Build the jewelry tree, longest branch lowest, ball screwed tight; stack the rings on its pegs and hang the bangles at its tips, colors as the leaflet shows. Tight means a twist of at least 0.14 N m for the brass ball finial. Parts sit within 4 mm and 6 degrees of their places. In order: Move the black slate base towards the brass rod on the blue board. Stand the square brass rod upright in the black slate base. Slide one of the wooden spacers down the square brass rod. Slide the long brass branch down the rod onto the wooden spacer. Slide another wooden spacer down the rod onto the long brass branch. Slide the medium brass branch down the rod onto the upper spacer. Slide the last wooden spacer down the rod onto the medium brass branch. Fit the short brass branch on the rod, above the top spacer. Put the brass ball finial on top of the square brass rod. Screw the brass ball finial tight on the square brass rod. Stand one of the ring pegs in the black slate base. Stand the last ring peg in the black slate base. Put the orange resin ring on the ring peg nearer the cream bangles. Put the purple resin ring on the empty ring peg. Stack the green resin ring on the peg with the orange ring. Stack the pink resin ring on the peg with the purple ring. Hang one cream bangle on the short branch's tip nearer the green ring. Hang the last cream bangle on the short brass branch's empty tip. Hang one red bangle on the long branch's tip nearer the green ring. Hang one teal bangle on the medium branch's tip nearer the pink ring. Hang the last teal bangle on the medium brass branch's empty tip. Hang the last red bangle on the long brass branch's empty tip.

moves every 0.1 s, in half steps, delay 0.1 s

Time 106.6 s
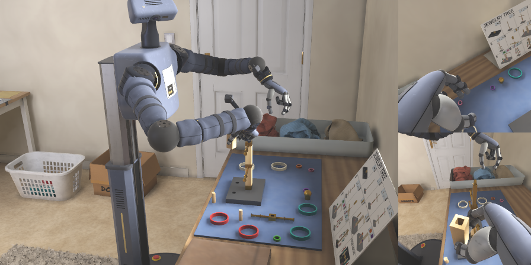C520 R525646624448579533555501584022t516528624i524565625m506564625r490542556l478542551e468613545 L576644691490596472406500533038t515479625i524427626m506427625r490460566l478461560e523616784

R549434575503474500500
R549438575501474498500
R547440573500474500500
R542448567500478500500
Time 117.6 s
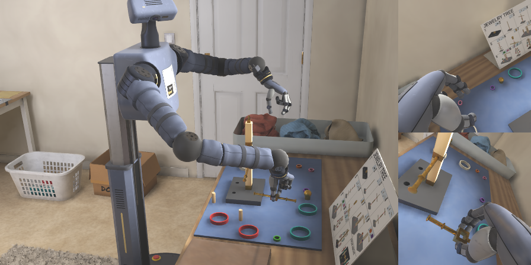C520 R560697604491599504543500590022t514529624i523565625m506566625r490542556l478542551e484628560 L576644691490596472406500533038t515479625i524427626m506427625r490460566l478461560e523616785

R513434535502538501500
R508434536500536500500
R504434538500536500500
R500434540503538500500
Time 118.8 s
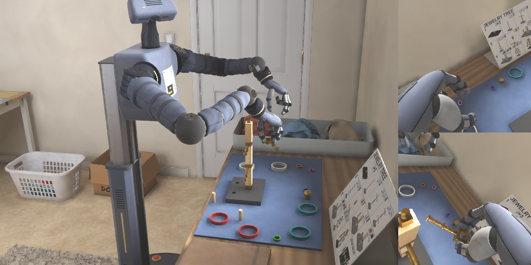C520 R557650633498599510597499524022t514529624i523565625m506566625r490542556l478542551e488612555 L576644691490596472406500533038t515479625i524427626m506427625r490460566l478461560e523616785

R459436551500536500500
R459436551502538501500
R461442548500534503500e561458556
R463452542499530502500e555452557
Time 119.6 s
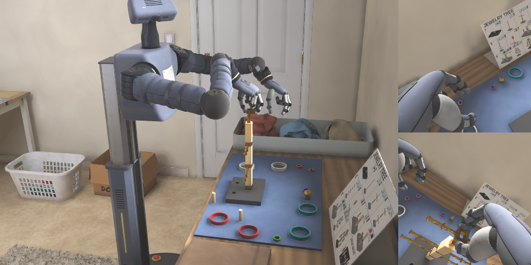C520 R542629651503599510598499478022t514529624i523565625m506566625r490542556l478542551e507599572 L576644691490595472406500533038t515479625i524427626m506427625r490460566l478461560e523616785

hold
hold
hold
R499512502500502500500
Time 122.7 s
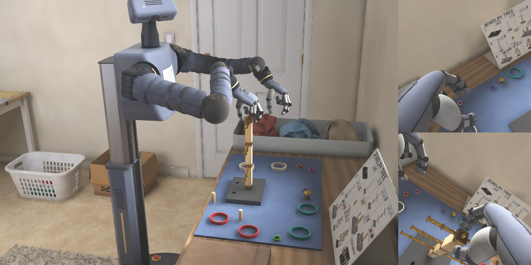C520 R542636651503600510597500476037t515521624i524573625m507572625r490541565l479539560e507602573 L576644691490596472406500533038t515479625i524427626m506427625r490460566l478461560e523616785

R566462480497484500500t500497500
R578504476497482500500e489490484
R577546478497482500500
R569572479497484500500
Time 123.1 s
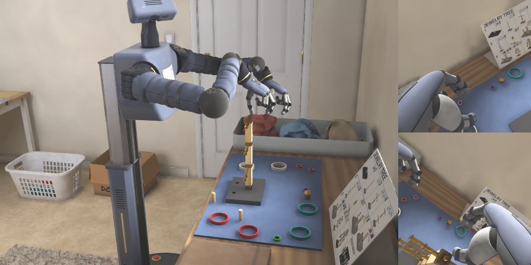C520 R554629647501600507599500486044t515517624i524576625m507576625r490540566l479539560e506598570 L576644691490595472406500533038t515479625i524427626m506427625r490460566l478461560e523616785

R562582482497486498500
R556586485497486498500
R555588487498486499500e498532506
R554590485498486499500e498530506
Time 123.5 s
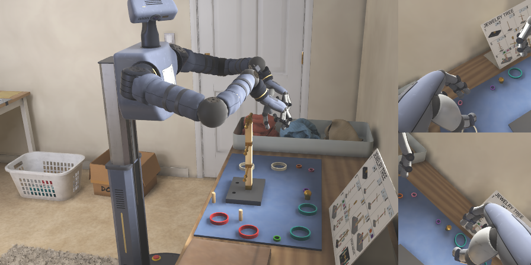C520 R568646643500600505600500497044t515517624i524577625m507576625r490540566l479539560e504606570 L576644691490596472406500533038t515479625i524427626m506427625r490460566l478461560e523616785

R552592484497488498500e498532509
R551592486497488498500e502534517
R548592489498488499500e506532522
R548592489498488499500
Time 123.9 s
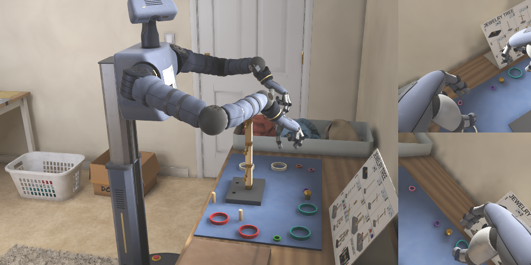C520 R580665639500600503600500507044t515517624i524577625m507576625r490540566l479539560e505613573 L576644691490596472406500533038t515479625i524427626m506427625r490460566l478461560e523616785

R550592487498488499500
R550592487498488499500
R547590488498488499500
R540580490497490498500
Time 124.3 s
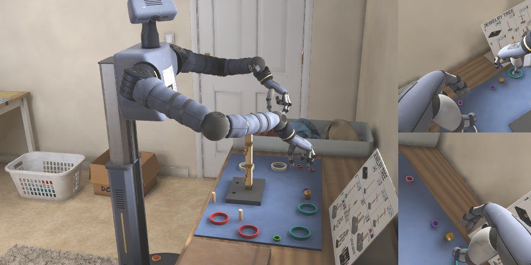C520 R590681637499600502599501515044t515517624i524577625m507576625r490540566l479539560e507621580 L576644691490596472406500533038t515479625i524427626m506427625r490460566l478461560e523616785

R533570493497492498500
R521556496498494499500e509512534
R511542498
R504522501
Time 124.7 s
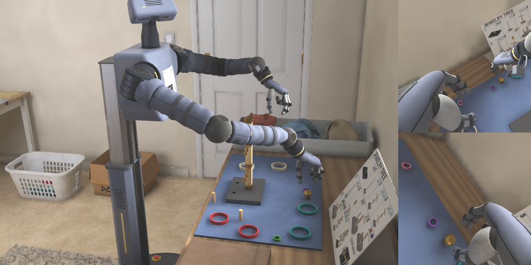C520 R598699634499600500597501523044t515517624i524577625m507576625r490540566l479539560e509626590 L576644691490596472406500533038t515479625i524427626m506427625r490460566l478461560e523616785

R499510502
hold
hold
R500526500500504500500
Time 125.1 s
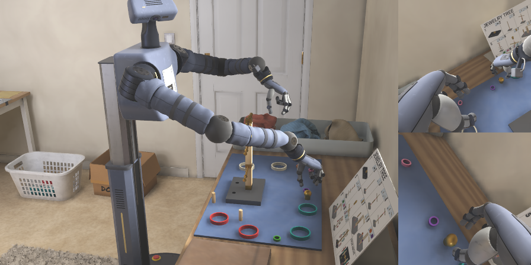C520 R599701634500600500597500523044t515517624i524577625m507576625r490540566l479539560e509627592 L576644691490596472406500533038t515479625i524427626m506427625r490460566l478461560e523616785

R500550500500506500500
R502556501501504498500
R502546501
R500526500500502500500
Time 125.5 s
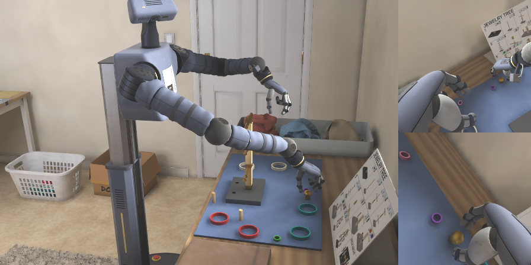C520 R599709634500600500598500520044t515517624i524577625m507576625r490540566l479539560e509631596 L576644691490596472406500533038t515479625i524427626m506427625r490460566l478461560e523616785

hold
hold
Rt500505500i500496500m500496500
Rt500506500i500495500m500495500
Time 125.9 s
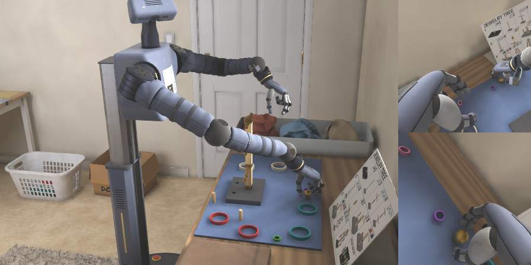C520 R599712634500600500598500519044t515517624i524576625m507576625r490540566l479539560e509633599 L576644691490596472406500533038t515479625i524427626m506427625r490460566l478461560e523616785

Rm500495500
Rt500505500i500496500m500495500
Rt500504500i500496500m500495500
Rt500504500i500496500m500495500
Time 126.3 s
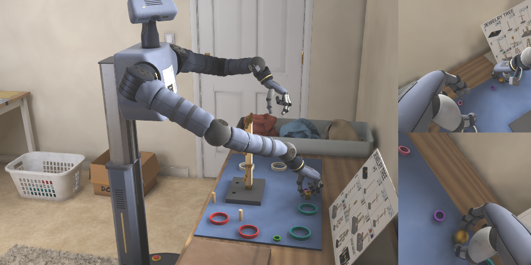C520 R599712634500600500598500519031t515524624i524571625m507570625r490540566l479539560e509633599 L576644691490596472406500533038t515479625i524427626m506427625r490460566l478461560e523616785

Rt500504500i500496500m500495500
Rt500502500i500496500m500495500
Rt500501500i500501500m500499500
R500504500t500506499i500499500m500498499r500500499
Rt501511497i500497499m499497498r500500497l500500498
Rt501513497i499495499m499495498l501500497
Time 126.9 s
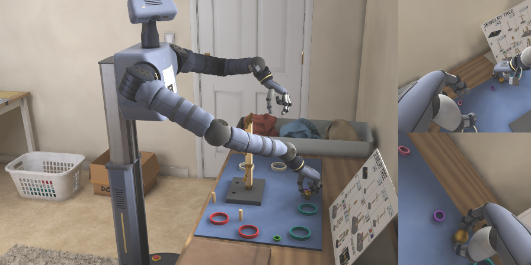C520 R599712634500600500598500519025t515526625i524567625m507566626r490540566l479539559e509633599 L576644691490596472406500533038t515479625i524427626m506427625r490460566l478461560e523616785

Rr500500497
Ri499494499m500493498r500500497l501501497
hold
Rr500500497l500500498
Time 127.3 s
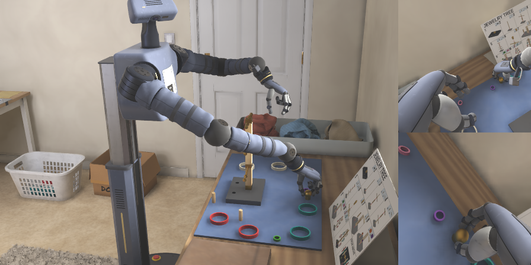C520 R599712634500600500598500519023t515528624i523567625m506566625r490540562l479540556e509633599 L576644691490596472406500533038t515479625i524427626m506427625r490460566l478461560e523616785

Rr500501497l500500498
R500498500
R500476500r500501497l500501498
R496450502500498500500
R481428506500496500500e497460438
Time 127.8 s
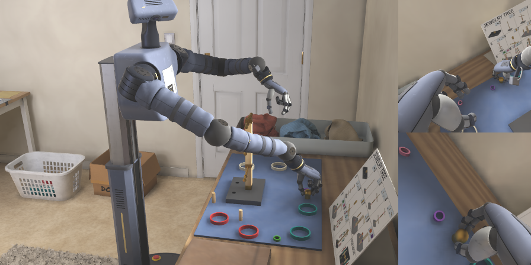C520 R599711634500600500598500519023t515528624i524567626m506565625r490541559l479540553e509632597 L576644691490595472406500533038t515479625i524427626m506427625r490460566l478461560e523616785

R466414509500494500500t500512497m500494498r500501499l500501499e494450428
R456410512500492500500
R451410515502490501500
R449412514500488503500r499501499l500501499
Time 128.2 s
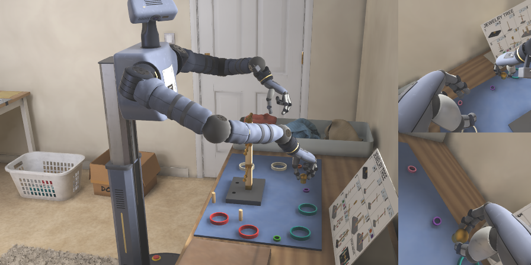C520 R592692636501600500597499523023t515528624i524567626m506565625r490542557l478541552e507623583 L576644691490595472406500533038t515479625i524427626m506427625r490460566l478461560e523616785

R451412515499488502500
R448412516500490500500
R447412517502490501500e489448462
R444414518500490503500
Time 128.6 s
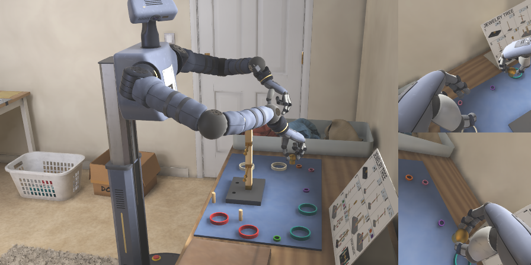C520 R581672639501600500595499531023t515528624i524567626m506565625r489543556l478542551e504615572 L576644691490595472406500533038t515479625i524427626m506427625r490460566l478461560e523616785

R444416518500488503500
R441418518500488503500
R438416518499488502500
R437420520499488502500
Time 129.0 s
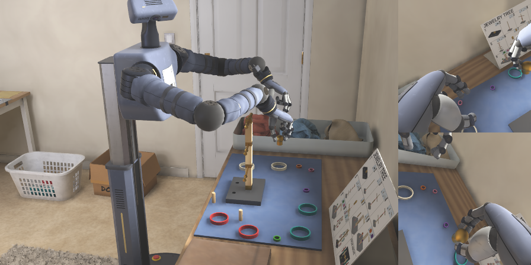C520 R569653643501600500592499539023t515528624i524567626m506565625r489543556l478542551e501606566 L576644691490595472406500533038t515479625i524427626m506427625r490460566l478461560e523616785

R434422520502490501500e492452484
R431424521502490501500
R433426522500488503500
R438436518500488503500
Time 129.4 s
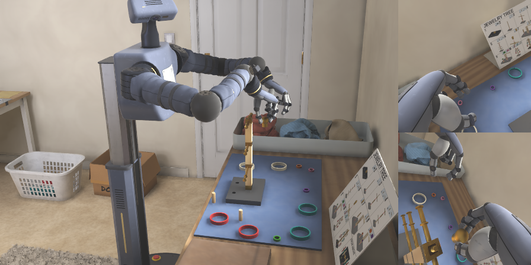C520 R554635647501600500589499546023t515528624i524567626m506565625r489543556l478542551e499597562 L576644691490595472406500533038t515479625i524427626m506427625r490460566l478461560e523616785

R447452517499490502500
R460480513499494502500
R477502507
R490508503502498501500
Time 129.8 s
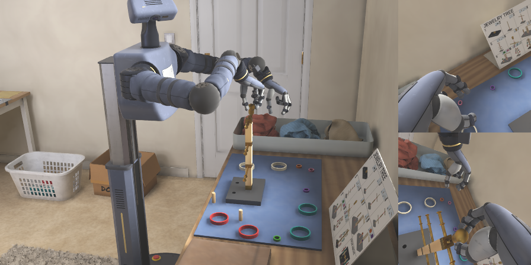C520 R544625651501600500586500552023t515528624i524567626m506565625r489543556l478542551e499591562 L576644691490595472406500533038t515479625i524427626m506427625r490460566l478461560e523616785

hold
hold
hold
hold
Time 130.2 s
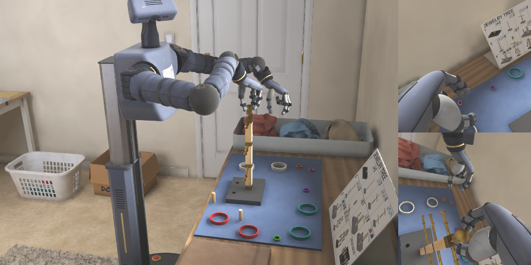C520 R542626651500600500585500553023t515528624i524567626m506565625r489543556l478542551e498592561 L576644691490596472406500533038t515479625i524427626m506427625r490460566l478461560e523616785

hold
hold
R499502502
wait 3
R500508497
R501516496
R500520497
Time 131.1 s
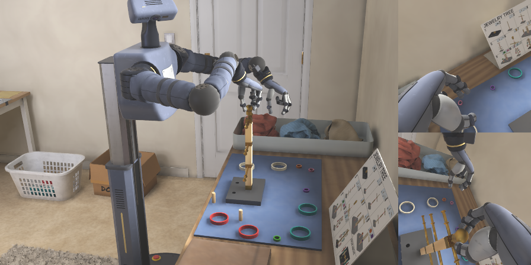C520 R542627651500600500585500553023t515528624i524567626m506565625r489543556l478542551e498592561 L576644691490595472406500533038t515479625i524427626m506427625r490460566l478461560e523616785

R498518499
R500512500
hold
hold
hold
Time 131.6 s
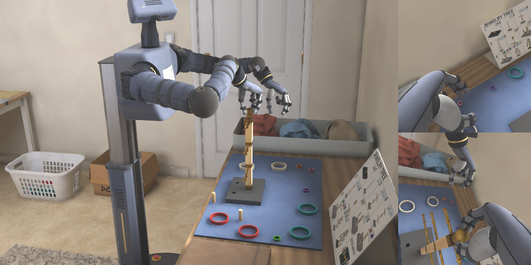C520 R542629651500600500585500553023t515528624i524567626m506565625r489543556l478542551e498594561 L576644691490596472406500533038t515479625i524427626m506427625r490460566l478461560e523616785

R500504500500538500500
R500504500500576500500e537472541
R499504502500590500500
R500504503499592502500
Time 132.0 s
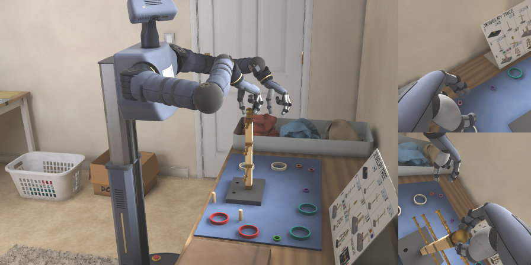C520 R542629651500600501598500519023t514528624i524566626m506566625r489543556l478542551e502592565 L576644691490596472406500533038t515479625i524427626m506427625r490460566l478461560e523616785

R500504503499592502500e551454579
R500504500498586499500t502508498i499496499m500495498e539426575
R500504497498552499500t501503500i500499500m500498500e518436546
Rt500499500i500501500m500501500
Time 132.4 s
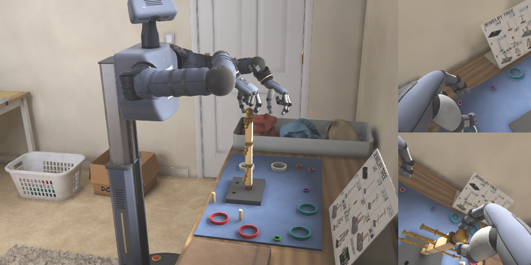C520 R542629651500600501590500457024t513527624i524566625m506566625r489543556l478542551e512583580 L576644691490596472406500533038t515479625i524427626m506427625r490460566l478461560e523616785

Rt500498500i500503500m500502500e498480503
Rt500497500i500504500m500504500
Rt500496500i500505500m500505500
Rt501496500i500503500r500500503l501498503
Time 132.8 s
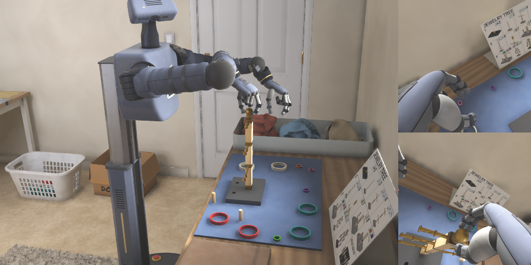C520 R542629651500600500589500455030t513524625i524570626m506569626r489543556l478542551e512578582 L576644691490596472406500533038t515479625i524427626m506427625r490460566l478461560e523616785

Rr500499504l501497504
Rt501499500r501498507l500499504
R500500500500494500500t501500500r500499504l501498503
R500498500500480500500r500500504l501498503e488482486
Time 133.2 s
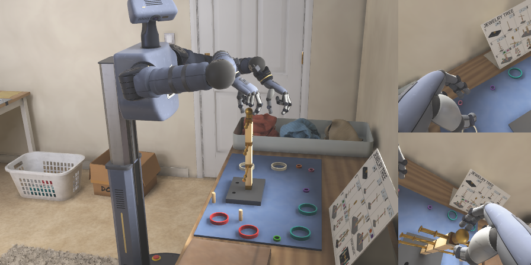C520 R542629651500600500590500456035t514521625i524572626m506572626r490541561l478540555e512578582 L576644691490595472406500533038t515479625i524427626m506427625r490460566l478461560e523616785

R500498500500454500500r500500502l501499503
R499502502500422500500r500500502
R498504499500402500500r500500502e446516419
R498502496500396500500l500500501
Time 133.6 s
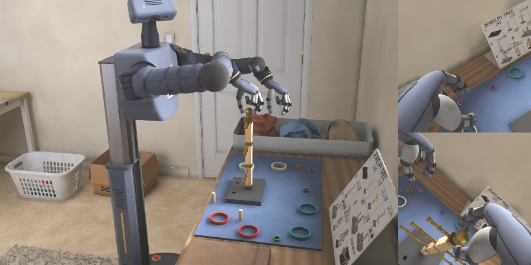C520 R542629652500600500600500498035t515522625i524572626m506572626r490541564l479539558e507578574 L576644691490595472406500533038t515479625i524427626m506427625r490460566l478461560e523616785

R500502497502400501500r500499501l500500501
R500502500503406500500l500500501
R502502501503412500500
R502502501503414500500
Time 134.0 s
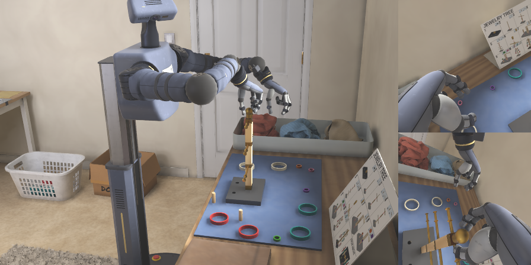C520 R541629651500600499575501566035t515522625i524572626m506572626r490540566l479539559e497583560 L576644691490596472406500533038t515479625i524427626m506427625r490460566l478461560e523616785

R500502500502416501500e503514502
R500502500500414500500
R500502500500408500500
R500502500502404501500e543528543
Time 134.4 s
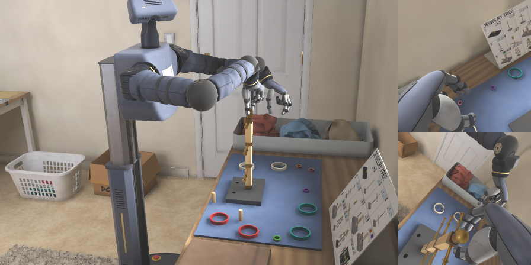C520 R541629651500600499519501598035t515522625i524572626m506572626r490540566l479539559e497588560 L576644691490596472406500533038t515479625i524427626m506427625r490460566l478461560e523616785

R502502501502398501500
R500504503500396500500e555508569
R499504502500396500500
R500500500498394499500t500506500i500494500m500494500
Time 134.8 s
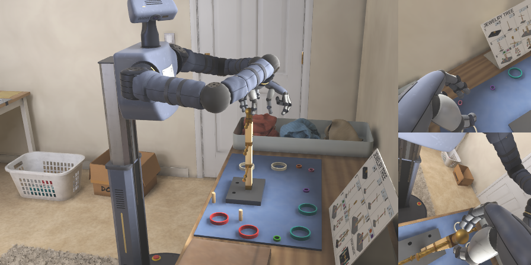C520 R542629651500600500446500584035t515522625i524572626m506572626r490540566l479539559e507594571 L576644691490596472406500533038t515479625i524427626m506427625r490460566l478461560e523616785

R500502500498394499500e548482586
R499504502498414499500i500494500m500494500e532472570
R498502499497454500500t500505500i500494500m500494500
R500502497497488500500t500502499i500498499m500498499
